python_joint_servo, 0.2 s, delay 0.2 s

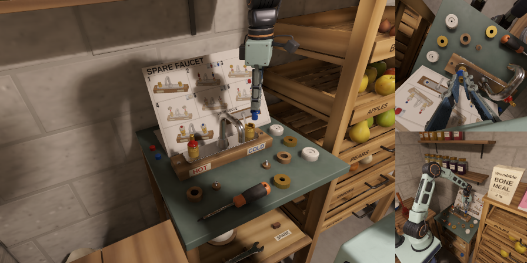R joints -16 32 -28 102 19 50 115, 523 -44 167, 1 0 -100, -70 71 -1, 12. Torso joints 403. Base. Camera 24 357 474, 78 -32 -54, -43 -90 -8
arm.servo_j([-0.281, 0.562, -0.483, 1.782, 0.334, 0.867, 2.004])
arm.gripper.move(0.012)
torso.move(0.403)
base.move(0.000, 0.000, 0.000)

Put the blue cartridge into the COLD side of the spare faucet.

arm.servo_j([-0.287, 0.585, -0.476, 1.763, 0.342, 0.865, 2.017])
arm.gripper.move(0.000)
